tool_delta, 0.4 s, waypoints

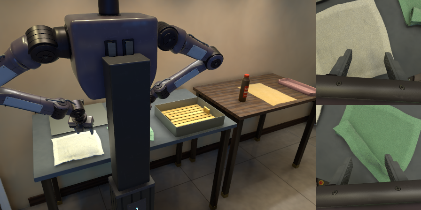R -108 687 1171, -34 89 32, 64 -3 76, 60. L -363 687 1050, -3 88 47, 100 3 1, 60. Base. Camera 1630, 1 45 89, 100 -2 0

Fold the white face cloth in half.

R553432531523495450500 L493422505476494551500 B500500500
